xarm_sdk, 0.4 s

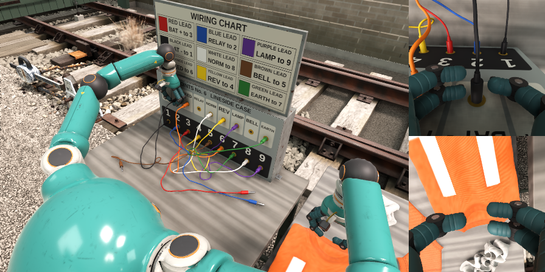R 395 -448 1034, -1 0 -100, 18 98 0, 21, tips 0 -20 129, 12 18 131, -12 19 130. L 624 321 1048, 9 0 -100, 3 100 0, 22, tips 0 20 129, 12 -19 131, -12 -19 130. Base. Camera -148 -446 1705, 63 48 -62, 61 -79 1
right.set_servo_cartesian([394.5, -448.5, 1034.1, -179.8, -0.3, 169.6])
right.set_gripper_position(144)
right.move_thumb(0.0, -19.8, 129.5)
right.move_index(11.5, 18.3, 130.5)
right.move_middle(-11.5, 18.9, 130.4)
left.set_servo_cartesian([623.8, 321.3, 1047.9, 179.8, 5.1, 178.0])
left.set_gripper_position(149)
left.move_thumb(0.0, 20.1, 129.5)
left.move_index(11.5, -19.0, 130.9)
left.move_middle(-11.5, -19.1, 130.3)
base.move(0.0, 0.0, 0.0)

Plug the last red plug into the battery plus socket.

right.set_servo_cartesian([394.6, -448.7, 1034.3, -179.8, -0.3, 169.6])
right.set_gripper_position(143)
right.move_thumb(0.0, -20.2, 130.1)
right.move_index(11.5, 19.0, 130.6)
right.move_middle(-11.5, 19.4, 130.6)
left.set_servo_cartesian([597.5, 315.8, 1080.6, 180.0, 4.9, 175.4])
left.set_gripper_position(143)
left.move_thumb(0.0, 19.9, 129.5)
left.move_index(11.5, -18.9, 131.0)
left.move_middle(-11.5, -18.5, 130.2)
base.move(-0.1, 0.0, 0.0)
